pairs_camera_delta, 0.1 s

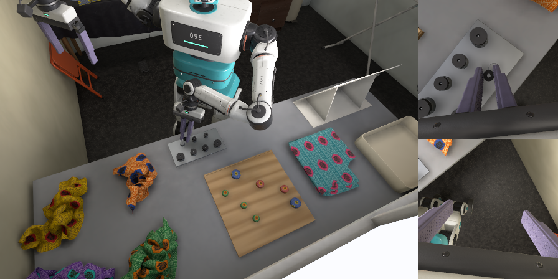R -466 -299 779, -5 52 85, -94 -31 14, 128. L -114 -6 1049, -18 80 58, -94 -32 15, 19. Base. Camera 954, 5 -52 -85

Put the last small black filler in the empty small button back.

R: position x=+0 y=+0 z=+0 | L: position x=-8 y=-5 z=+7 rotation rx=+0.2 ry=+0.3 rz=+0.6 grip=-7 | base forward=+0 left=+0 turn_left=+0.0
